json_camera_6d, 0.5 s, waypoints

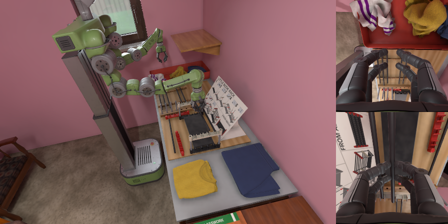R 216 -25 1127, 18 76 63, -97 24 -2, 5, tips 18 -9 145, 18 12 145, -18 12 146, -18 -9 146. L -53 -514 1599, 14 74 65, 98 -21 4, 18, tips 18 17 147, 18 -17 146, -18 -17 146, -18 17 146. Base. Camera 952, -13 -74 -66
{"right": {"position": [0.216, -0.025, 1.127], "rotation": [0.162, 0.607, -0.778, -0.971, 0.240, -0.015], "gripper": 0.005, "thumb": [0.018, -0.009, 0.145], "index": [0.018, 0.012, 0.145], "middle": [-0.018, 0.012, 0.146], "ring": [-0.018, -0.009, 0.146]}, "left": {"position": [-0.053, -0.514, 1.599], "rotation": [-0.164, -0.634, 0.756, 0.977, -0.210, 0.037], "gripper": 0.018, "thumb": [0.018, 0.017, 0.147], "index": [0.018, -0.017, 0.146], "middle": [-0.018, -0.017, 0.146], "ring": [-0.018, 0.017, 0.146]}, "base": [0.000, 0.000, 0.000]}

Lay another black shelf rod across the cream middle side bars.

{"right": {"position": [0.216, -0.015, 1.139], "rotation": [0.162, 0.606, -0.778, -0.971, 0.240, -0.015], "gripper": 0.000, "thumb": [0.018, 0.007, 0.137], "index": [0.018, -0.011, 0.134], "middle": [-0.018, -0.013, 0.133], "ring": [-0.018, 0.015, 0.133]}, "left": {"position": [-0.053, -0.513, 1.599], "rotation": [-0.157, -0.637, 0.755, 0.979, -0.203, 0.032], "gripper": 0.017, "thumb": [0.018, 0.016, 0.146], "index": [0.018, -0.017, 0.146], "middle": [-0.018, -0.017, 0.146], "ring": [-0.018, 0.017, 0.146]}, "base": [0.001, 0.000, 0.000]}
